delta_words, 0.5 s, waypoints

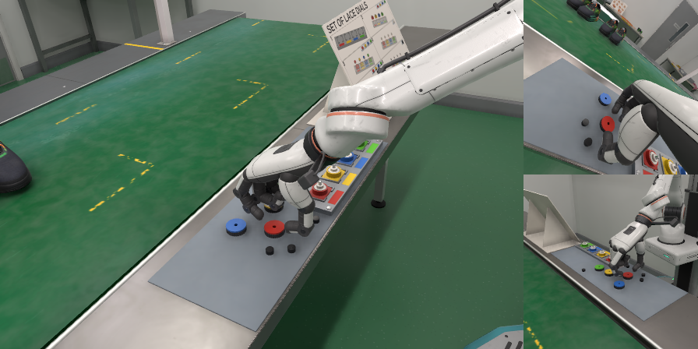R -9 538 649, -3 100 2, -82 -4 57, 28, tips 23 31 154, 23 101 156, 9 62 105, -14 57 93, -31 56 84. Camera 551, -3 55 84, 100 6 0

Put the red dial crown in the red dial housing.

R right 1 down 12 near 1 tipaway 0 close 8t501507500i500495500m500500500r500500499l500500500
